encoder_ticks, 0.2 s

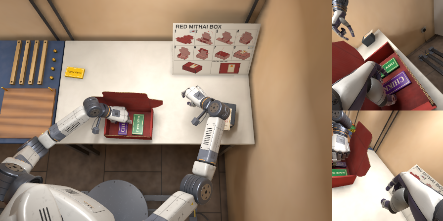R joints 57 20 -38 50 89 -68 -60, 699 -123 977, 3 29 -96, 40 88 27, 14, tips 15 26 124, 15 67 125, 6 43 74, -10 40 66, -22 39 59. L joints 14 25 -25 100 51 -72 -37, 481 120 842, 0 0 -100, -44 90 0, 39, tips 14 -10 125, 15 -83 126, 6 -44 74, -10 -40 66, -22 -39 59. Torso joints 786. Base. Camera 277 -241 2188, 26 14 -96, 48 -88 0
2696,2281,1611,2612,3064,1275,1367,14,15,26,124,15,67,125,6,43,74,-10,40,66,-22,39,59,2210,2331,1760,3191,2625,1232,1627,39,14,-10,125,15,-83,126,6,-44,74,-10,-40,66,-22,-39,59,786,0,0,2048

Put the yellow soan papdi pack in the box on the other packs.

2696,2281,1611,2613,3064,1275,1368,15,14,27,124,15,68,126,6,44,74,-10,40,66,-21,39,59,2223,2361,1785,3273,2644,1168,1689,47,14,-1,125,15,-92,126,6,-44,74,-10,-40,66,-22,-39,60,786,0,0,2048
